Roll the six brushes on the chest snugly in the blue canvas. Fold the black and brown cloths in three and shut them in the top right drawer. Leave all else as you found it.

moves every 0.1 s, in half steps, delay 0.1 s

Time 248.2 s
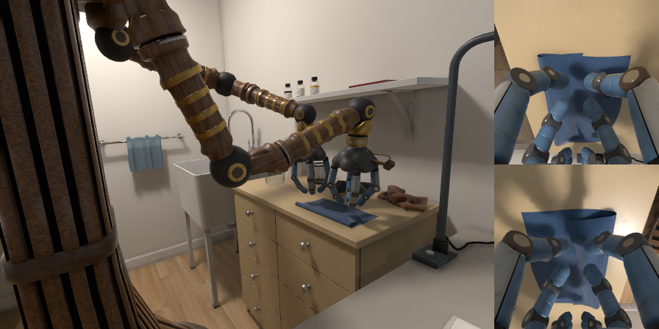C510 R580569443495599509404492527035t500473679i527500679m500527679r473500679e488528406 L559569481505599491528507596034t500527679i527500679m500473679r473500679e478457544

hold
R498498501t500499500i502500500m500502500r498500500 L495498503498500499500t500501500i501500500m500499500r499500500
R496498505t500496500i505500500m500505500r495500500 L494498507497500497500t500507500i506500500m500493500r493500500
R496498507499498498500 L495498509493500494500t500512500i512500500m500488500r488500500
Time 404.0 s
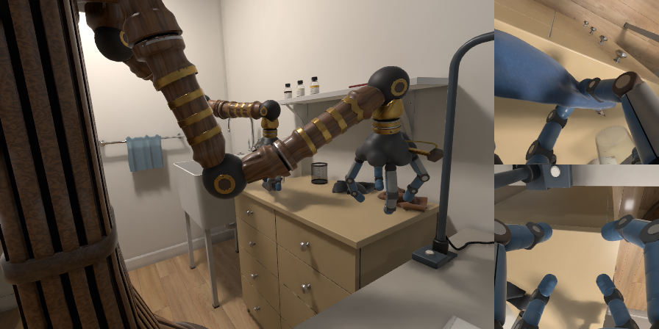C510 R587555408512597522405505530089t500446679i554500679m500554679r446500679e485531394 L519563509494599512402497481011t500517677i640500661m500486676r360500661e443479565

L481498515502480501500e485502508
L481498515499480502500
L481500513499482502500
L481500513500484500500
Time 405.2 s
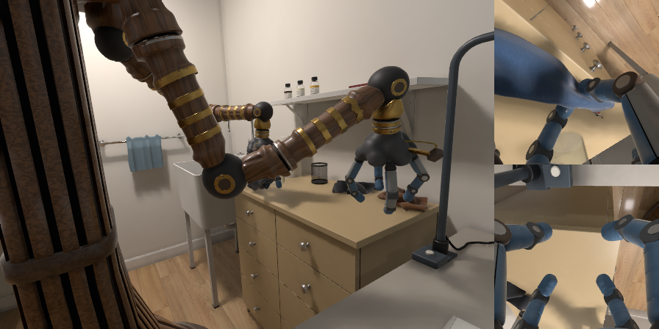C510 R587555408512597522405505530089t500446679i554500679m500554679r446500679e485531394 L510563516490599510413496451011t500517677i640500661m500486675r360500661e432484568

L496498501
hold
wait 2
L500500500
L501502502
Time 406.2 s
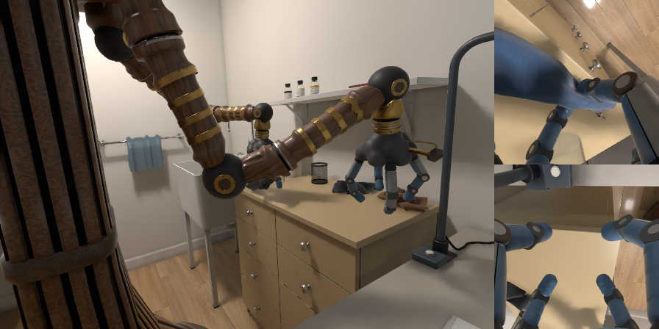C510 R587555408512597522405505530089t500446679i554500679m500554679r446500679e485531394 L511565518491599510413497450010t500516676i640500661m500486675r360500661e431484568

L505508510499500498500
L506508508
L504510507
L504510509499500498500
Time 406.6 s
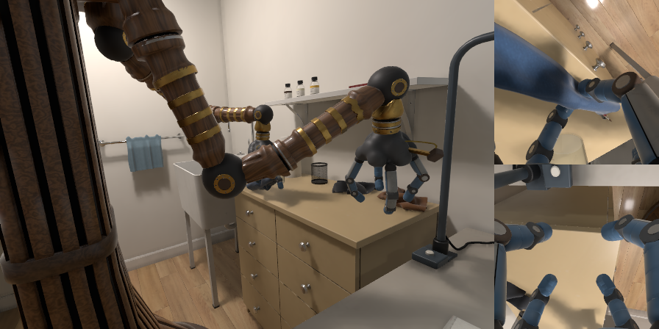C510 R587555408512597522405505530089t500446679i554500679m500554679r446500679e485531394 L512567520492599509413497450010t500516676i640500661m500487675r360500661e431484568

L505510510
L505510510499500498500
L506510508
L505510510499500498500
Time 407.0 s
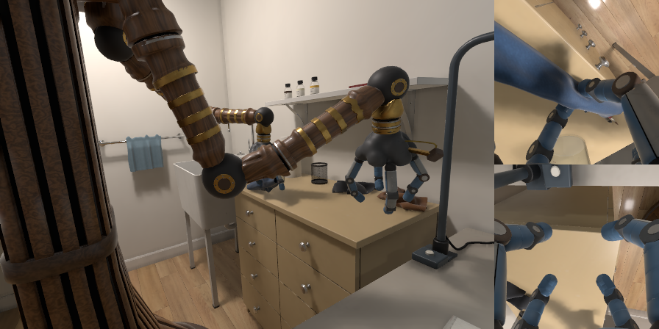C510 R587555408512597522405505530089t500446679i554500679m500554679r446500679e485531394 L514569522493599508413498450010t500516676i640500661m500487675r360500661e430485568

L505510510497500497500
L503510511497500495500
L503508511497500495500
L503508511497500497500
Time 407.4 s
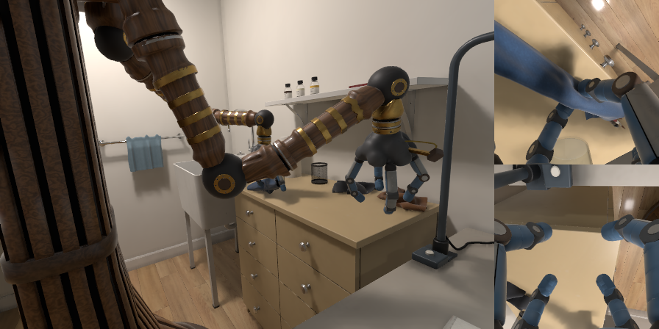C510 R587555408512597522405505530089t500446679i554500679m500554679r446500679e485531394 L515572524495600506413499450010t500516676i640500661m500487675r360500661e427486569

L505510510497500497500
L505512510497500495500
L504512509497500495500
L500512506497500497500
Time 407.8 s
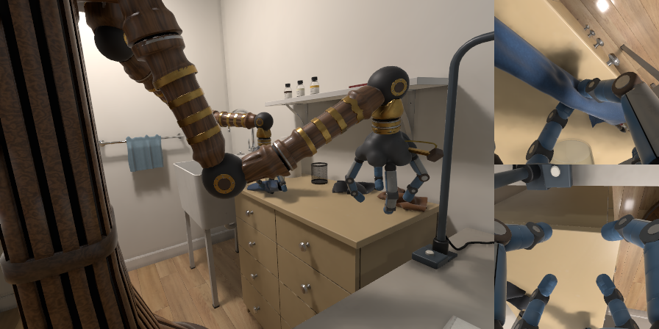C510 R587555408512597522405505530089t500446679i554500679m500554679r446500679e485531394 L517575527498600503413500450010t500516676i640500661m500487675r360500661e425487569

L501510504497500497500e499500502
L501510504497500497500
L501508504
L499508504498500499500
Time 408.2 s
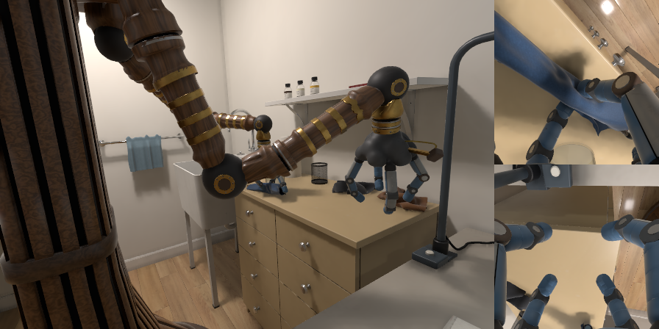C510 R587555408512597522405505530089t500446679i554500679m500554679r446500679e485532394 L517578528499600501413500450009t500516676i640500661m500487675r360500661e424488569

L499506502
L500502500499500498500
hold
L498500499
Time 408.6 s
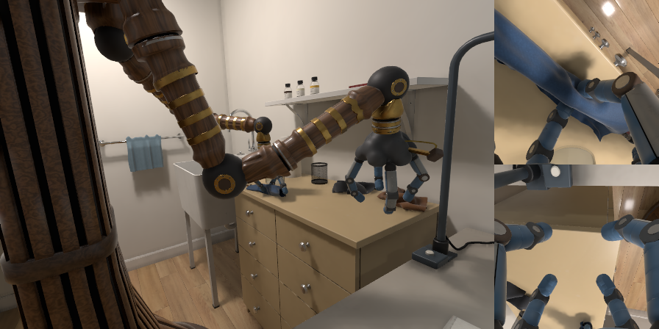C510 R587555408512597522405505530089t500446679i554500679m500554679r446500679e485532394 L518579528500600500413500450009t500516676i640500661m500487675r360500661e423488569

hold
hold
hold
Lt500509503i506500497m500488504r494500497
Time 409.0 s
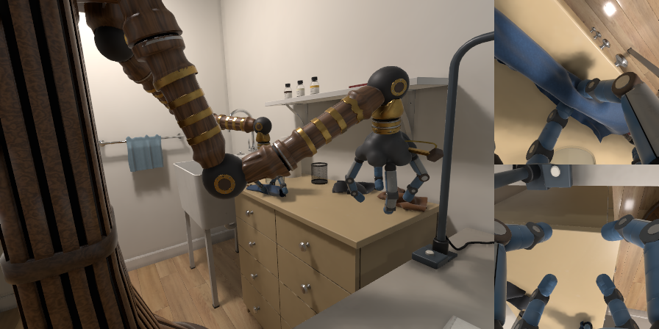C510 R587555408512597522405505530089t500446679i554500679m500554679r446500679e485532394 L518579528500600500413500450009t500516676i640500661m500487675r360500661e423488569

Lt500517504m500479505
L498496499t500522503m500475504
Lt500517500m500481501
Lt500509499m500490500
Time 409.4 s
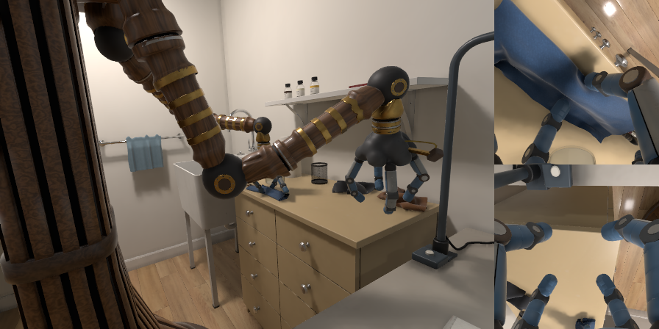C510 R587555408512597522405505530089t500446679i554500679m500554679r446500679e485532394 L518579528500600500413501450053t500537679i646500657m500464679r354500658e423488569

hold
hold
hold
Lt500499500
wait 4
L499496498
hold
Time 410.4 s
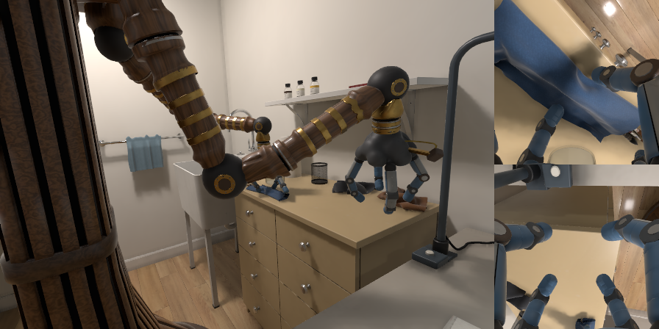C510 R587555408512597522405505530089t500446679i554500679m500554679r446500679e485532394 L518579528500600500413500450060t500539679i646500657m500460679r354500658e423488569

hold
L498496499
L498494499
L498490499
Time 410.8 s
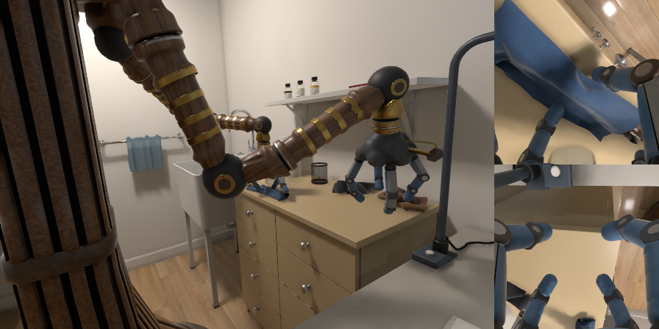C510 R587555408512597522405505530089t500446679i554500679m500554679r446500679e485532394 L517578528500600500413500450060t500539679i646500657m500460679r354500658e423488569

L498486499
L498484499
L498482501
L496478501
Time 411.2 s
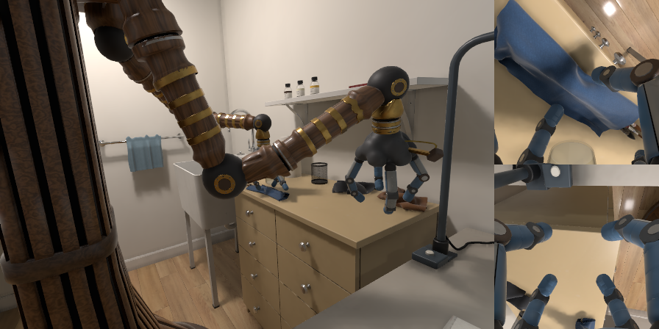C510 R587555408512597522405505530089t500446679i554500679m500554679r446500679e485532394 L517575528501600500413501450060t500539679i646500657m500460679r354500658e423487570

L496476501
L494478500501502498500
L493480502501504496500
L491480502504504495500
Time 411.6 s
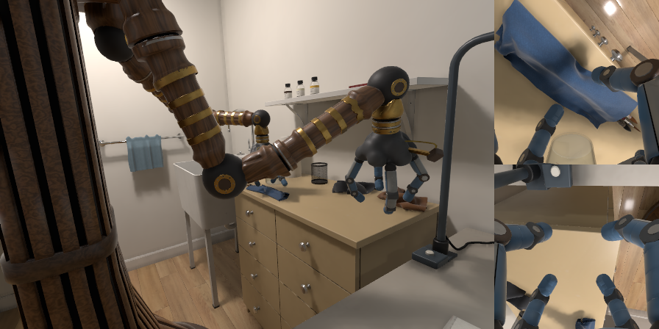C510 R587555408512597522405505530089t500446679i554500679m500554679r446500679e485532394 L516570529502600501413502451060t500539679i646500657m500460679r354500658e421486571

L489478501504504495500
L487478500504504495500e488486513
L487480502502504494500
L487482502502504494500
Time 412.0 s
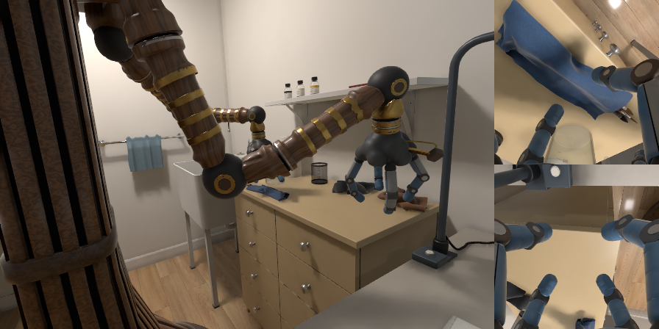C510 R587555408512597522405505530089t500446679i554500679m500554679r446500679e485532394 L514566530507600503411507454060t500539679i646500657m500460679r354500658e417483574

L484482504504504495500
L482482505504504495500
L484484504502504494500
L487486502501504496500
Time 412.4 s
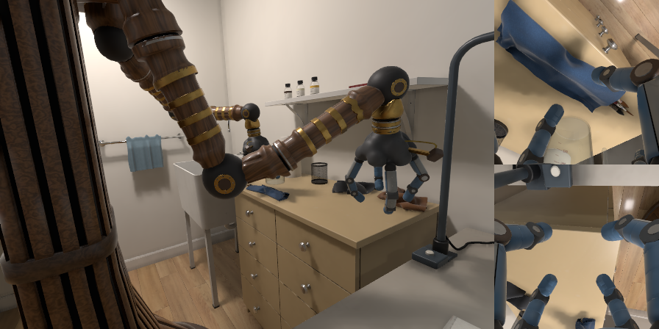C510 R587555408512597522405505530089t500446679i554500679m500554679r446500679e485532394 L511562531511599505410512457060t500539679i646500657m500460679r354500658e412482576

L489490501502502499500
L491494502502500499500
L496496501501500498500
hold
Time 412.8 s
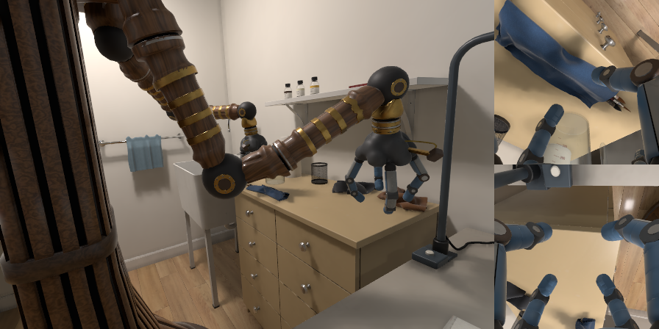C510 R587555408512597522405505530089t500446679i554500679m500554679r446500679e485532394 L510561531513599506410514458060t500539679i646500657m500460679r354500658e410482577

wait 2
Lt500495501i493500506m500501501r506500505
Lt500478501i471498521m500503504r530499521
Lt500454494i425496533m500506508r575498533
Lt500442482i412495527m499507508r590497527
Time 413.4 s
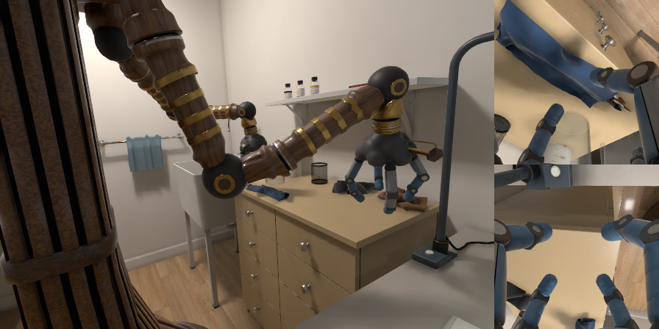C510 R587555408512597522405505530089t500446679i554500679m500554679r446500679e485532394 L510561531513599506410514458045t500526680i630499670m500461682r370500670e410482577

Lt500457482i421496513m499507505r579497513
Lt500478487i454498501
Lt500493495m500506500
Li486501497m500503499r514500497
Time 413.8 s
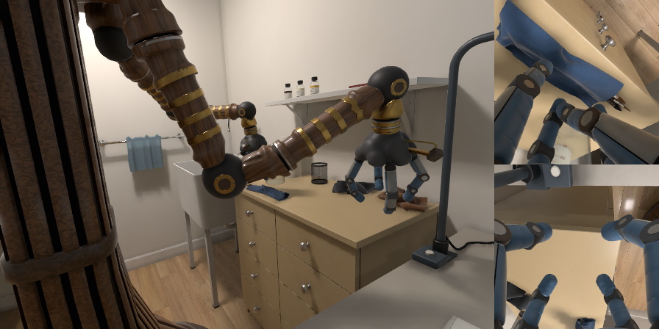C510 R587555408512597522405505530089t500446679i554500679m500554679r446500679e485532394 L510561531513599506410514458000t500475663i541495691m499467689r459496691e410482577

Lt500502502i479502486m500506490r517501487
Lt500515510i490504468m501506470r510503467
Lt500525516i499504450m501498450r501503450
Li514503457m501496455r488502456
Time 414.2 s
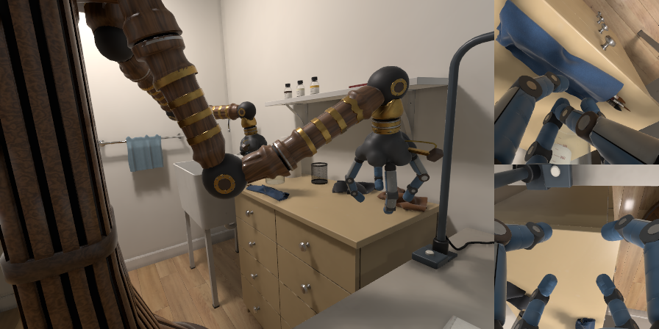C510 R587555408512597522405505530089t500446679i554500679m500554679r446500679e485532394 L510561531513599506410514458000t500477665i520498668m499469675r479498668e410482577

Lt500528517m501505464
Lt500507503m500496491
Lt500503501i503500497m500497496r496501497
Lt500502501m500497496
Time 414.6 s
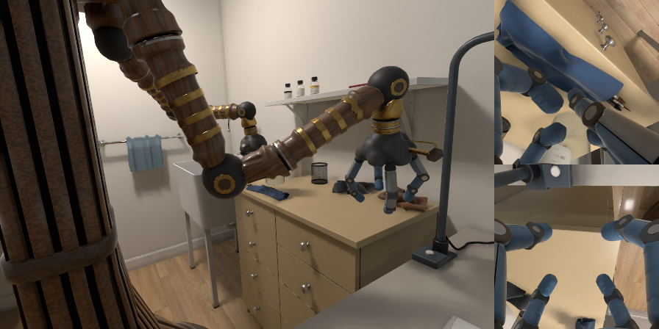C510 R587555408512597522405505530089t500446679i554500679m500554679r446500679e485532394 L510561531513599506410514458013t500499678i534500633m500467636r467500633e410482577

L496500501t500501500
L494500505501500498500
L493498508503500497500
L490498512503498497500
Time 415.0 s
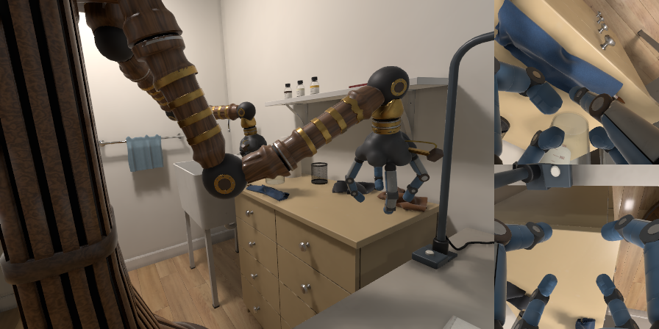C510 R587555408512597522405505530089t500446679i554500679m500554679r446500679e485532394 L509561532514599506410515458015t500500678i534500632m500466632r466500632e408482577

L489498516502498494500
L486500519502498494500
L486500521504498493500
L485500523504498493500e471494506
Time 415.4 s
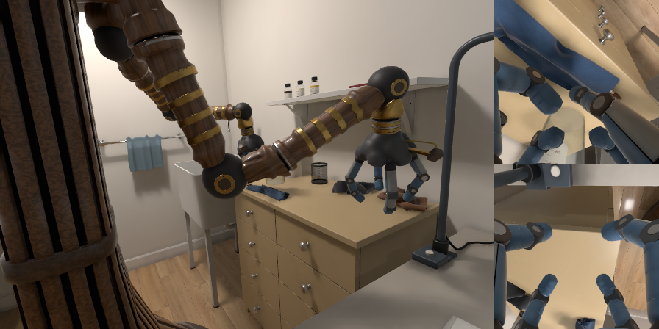C510 R587555408512597522405505530089t500446679i554500679m500554679r446500679e485532394 L507561537518598509412520457015t500500678i534500632m500465632r466500632e402482578

L483502524504498493500e469494507
L483502528505498491500e463498504
L481504530505498491500e460500503
L481504528505496489500
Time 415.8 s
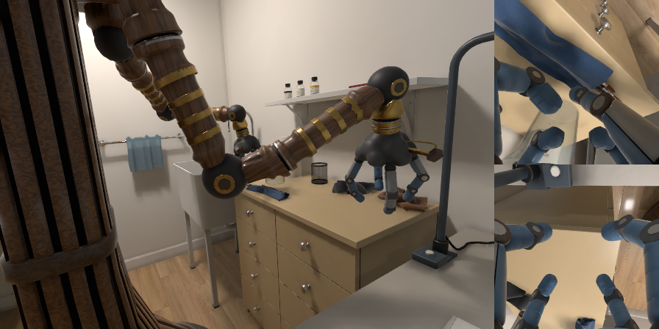C510 R587555408512597522405505530089t500446679i554500679m500554679r446500679e485531394 L504562542523597512414526457015t500500678i534500632m500465632r466500632e393481579

L481504528505496489500
L483504528505498491500
L483506530505498491500
L481508528505496491500
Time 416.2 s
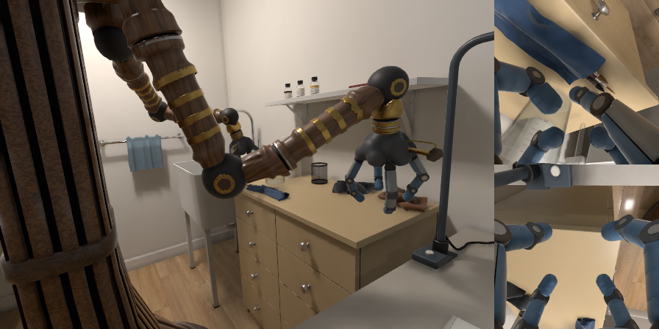C510 R587555408512597522405505530089t500446679i554500679m500554679r446500679e485531394 L501563549530594515417534456015t500500678i534500632m500465632r466500632e383482578

L482506526505496489500
L484506527507498490500e466500496
L484506527507498492500
L484508527505498491500
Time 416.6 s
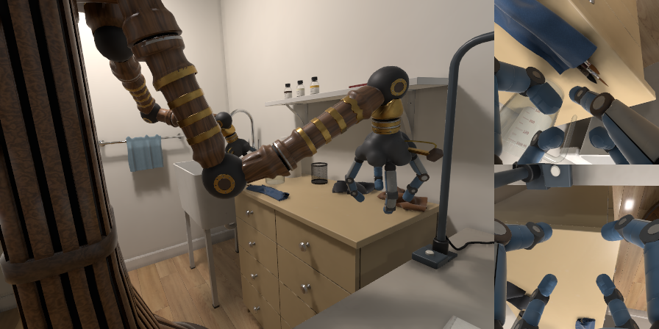C510 R587555408512597522405505530089t500446679i554500679m500554679r446500679e485531394 L497565556536591520420542456015t500500678i534500632m500465632r466500632e375482577

L484508527505498491500
L483510528505498491500
L483512530504500493500
L483514530504500493500
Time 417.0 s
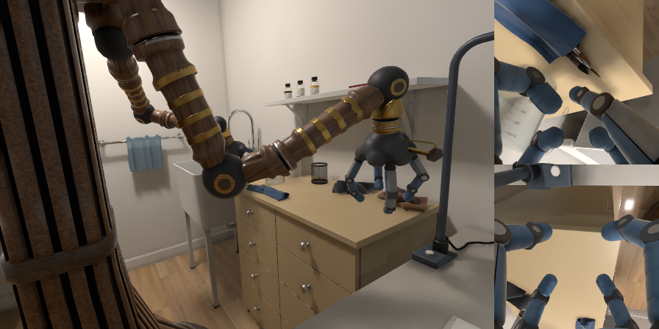C510 R587555408512597522405505530089t500446679i554500679m500554679r446500679e485531394 L494568563542588524424548457015t500500678i534500632m500465632r466500632e366483575

L483516530504500493500
L483516528505500491500e471500492
L486518525505500491500e476502491
L487520521504500493500e479510486
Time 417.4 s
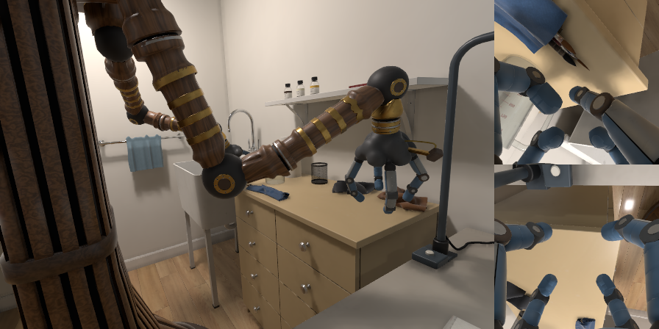C510 R587555409512597522405505530089t500446679i554500679m500554679r446500679e485531394 L490572570547584527427554458015t500500678i534500632m500465632r466500632e359483573

L492520514504500495500e486514485
L494520507504500495500e491514487
L497522503e496514491
L497520503
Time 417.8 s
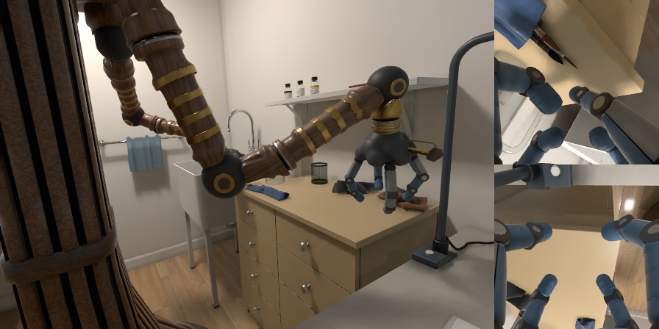C510 R587555409512597522405505530089t500446679i554500679m500554679r446500679e485531394 L489576572550582528429557459015t500500678i534500632m500465632r466500632e357486570

L498518501
L498516499
L499514498
L499512498
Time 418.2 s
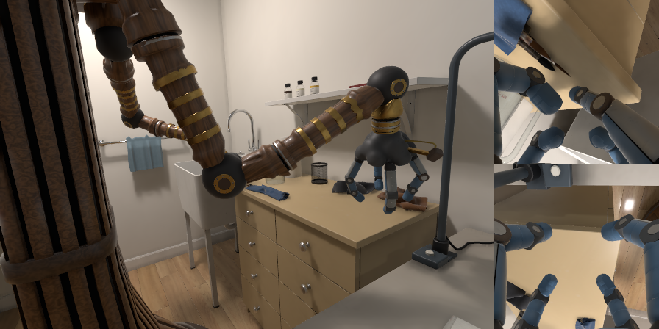C510 R587555409512597522405505530089t500446679i554500679m500554679r446500679e485531394 L489581573550582528429557459015t500500678i534500632m500465632r466500632e357488569

hold
L498500499
hold
hold
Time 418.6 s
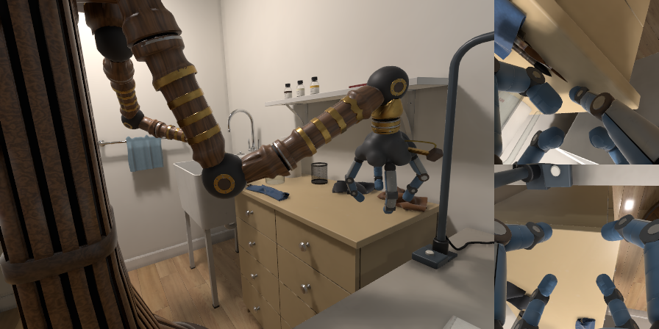C510 R587555409512597522405505530089t500446679i554500679m500554679r446500679e485531394 L489582573550582528429557459015t500500678i534500632m500465632r466500632e357489568

L501498498
L501498496
L502498494
L502498494
L502498492
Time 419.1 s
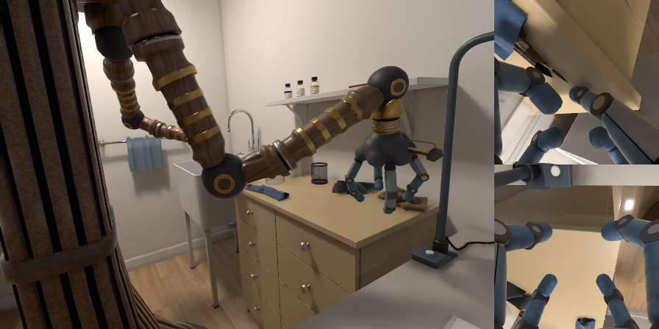C510 R587555409512597522405505530089t500446679i554500679m500554679r446500679e485531394 L490582573550582528429557459015t500500678i534500632m500465632r466500632e357489568

L503498490
L503498490
L505498491
L505498489
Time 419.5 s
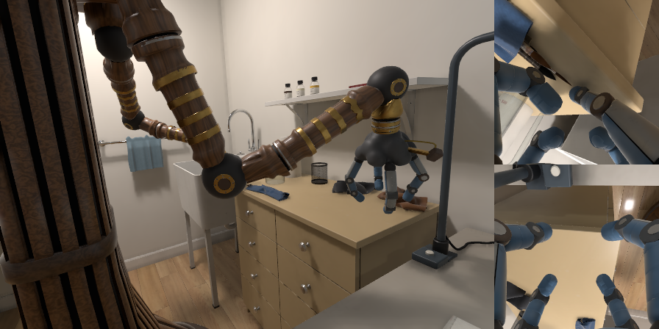C510 R587555408512597522405505530089t500446679i554500679m500554679r446500679e485531394 L490582571550582528429557459015t500500678i534500632m500465632r466500632e358490568

L506498487
L506498487
L505498489
L505498489
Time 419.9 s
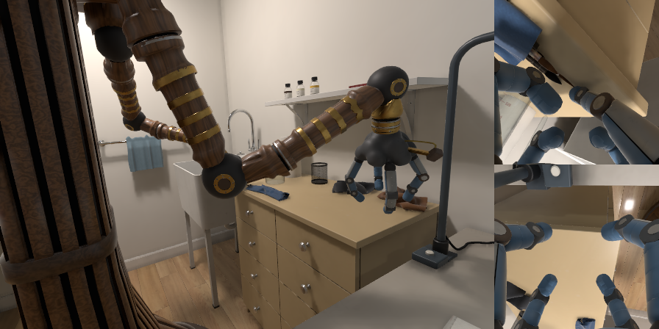C510 R587555408512597522405505530089t500446679i554500679m500554679r446500679e485531394 L492582569550582528429557459015t500500678i534500632m500465632r466500632e359491567

L507498492
L509498492
L509498492
L507498492
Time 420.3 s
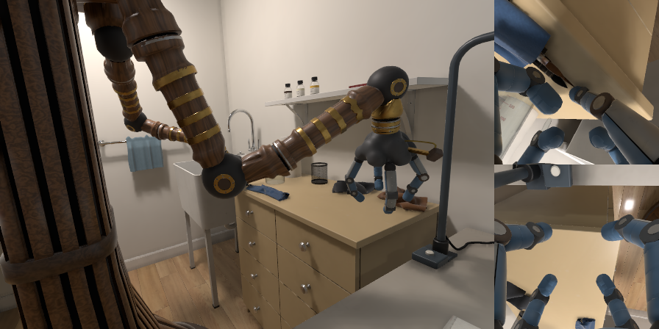C510 R587555408512597522405505530089t500446679i554500679m500554679r446500679e485531394 L494582567550582528429557459015t500500678i534500632m500465632r466500632e361492567

L507498492
L505498489
L505498489
L505498489
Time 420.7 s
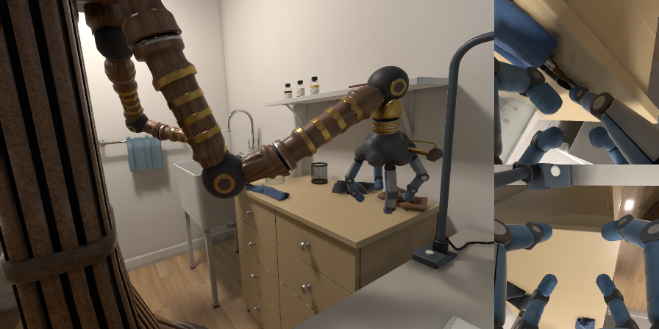C510 R587555408512597522405505530089t500446679i554500679m500554679r446500679e485531394 L495582566550582528429557459015t500500678i534500632m500465632r466500632e362494566

L505498489
L505498489
L505498489
L503498488
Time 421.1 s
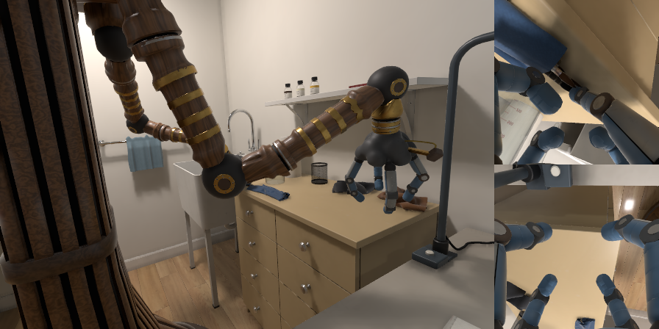C510 R587555408512597522405505530089t500446679i554500679m500554679r446500679e485531394 L496582564550582528429557459015t500500678i534500632m500465632r466500632e364495566

L503498490
L502498492
L502498494e509498505
L502498494
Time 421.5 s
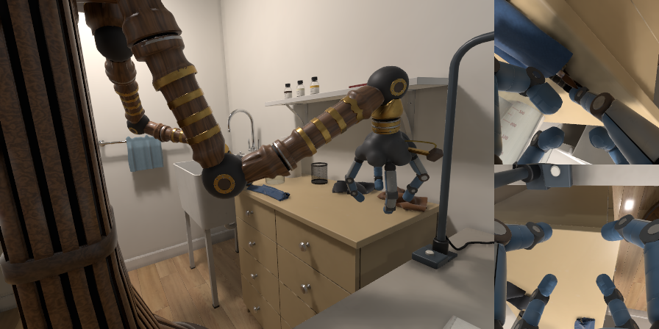C510 R587555408512597522405505530089t500446679i554500679m500554679r446500679e485531394 L497582563550582528429557459015t500500678i534500632m500465632r466500632e364495566

hold
hold
hold
hold
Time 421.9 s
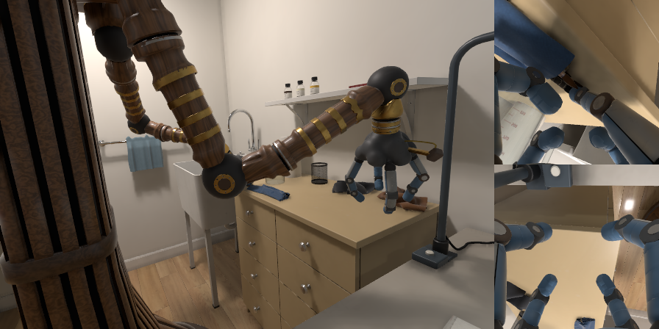C510 R587555408512597522405505530089t500446679i554500679m500554679r446500679e485531394 L497582562550582528429557459015t500500678i534500632m500465632r466500632e365495566

hold
L498498501
L497498503
L494498507
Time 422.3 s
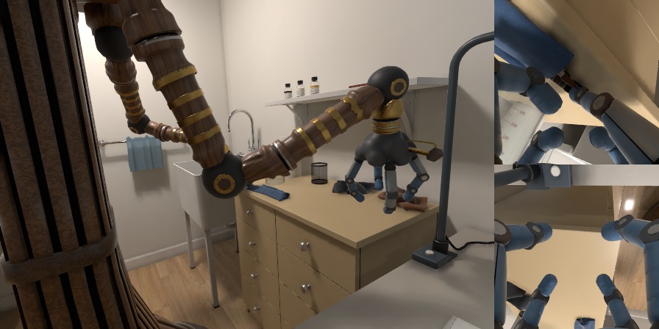C510 R587555408512597522405505530089t500446679i554500679m500554679r446500679e485531394 L497582563550582528429557459015t500500678i534500632m500465632r466500632e365495566

L493498508
L493498510
L493498510
L491498508
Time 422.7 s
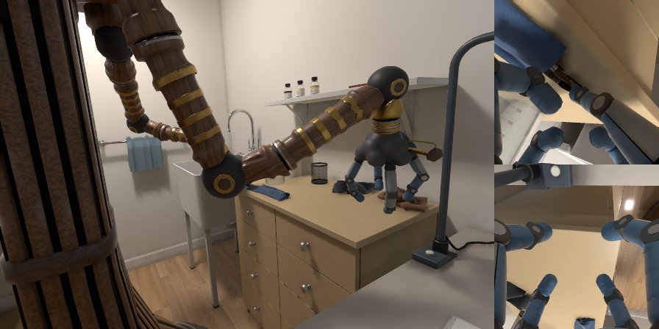C510 R587555408512597522405505530089t500446679i554500679m500554679r446500679e485531394 L496582566550582528429557459015t500500678i534500632m500465632r466500632e363494567

L491498508
L493496510
L493498510
L493498510
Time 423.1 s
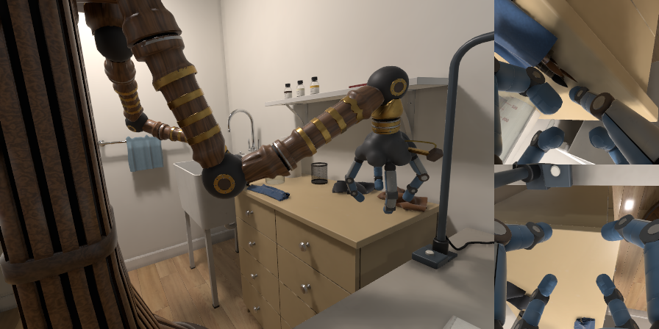C510 R587555408512597522405505530089t500446679i554500679m500554679r446500679e485531394 L494582568550582528429557459015t500500678i534500632m500465632r466500632e362492567

L493498508
L494498507
L495498503
L498498501
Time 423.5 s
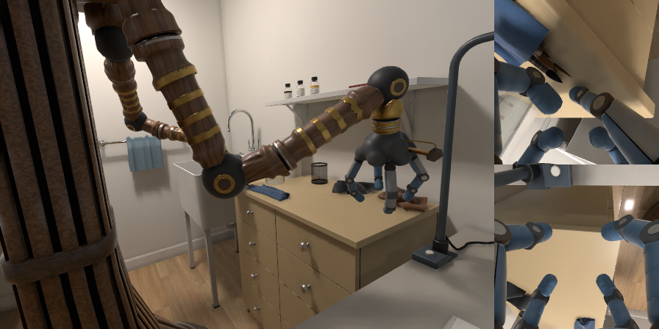C510 R587555409512597522405505530089t500446679i554500679m500554679r446500679e485531394 L493582570550582528429557459015t500500678i534500632m500465632r466500632e360491567

hold
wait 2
L501498498
L504498499
L506498502
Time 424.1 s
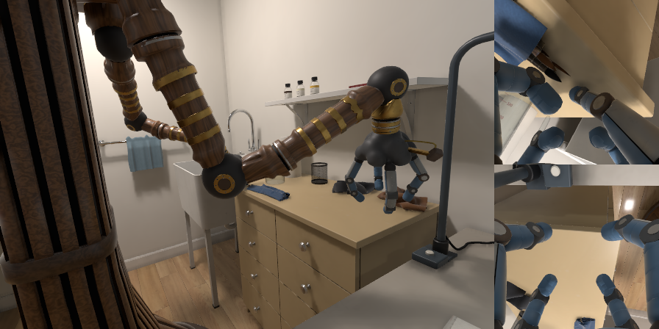C510 R587555408512597522405505530089t500446679i554500679m500554679r446500679e485531394 L493582570550582528429557459015t500500678i534500632m500465632r466500632e361491568

L508498502
L508498500
L509498498
L507498496
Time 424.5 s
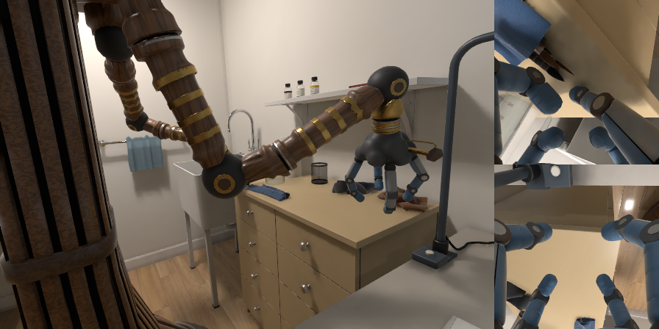C510 R587555409512597522405505530089t500446679i554500679m500554679r446500679e485531394 L496582571550582528429557459015t500500678i534500632m500465632r466500632e363492568

L506500493
L505500489
L506498487
L506496485
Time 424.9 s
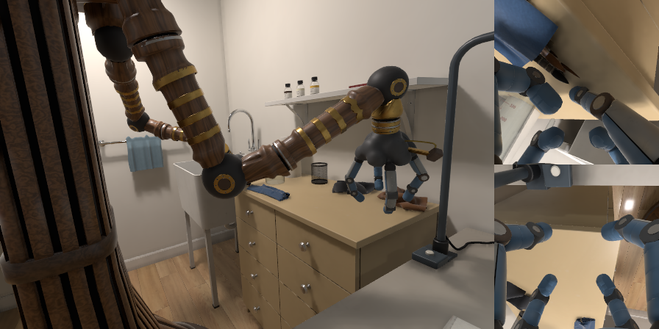C510 R587555408512597522405505530089t500446679i554500679m500554679r446500679e485531394 L497582569550582528429557459015t500500678i534500632m500465632r466500632e364493568

L506498485
L505498485e512502501
L505498485
L506498485
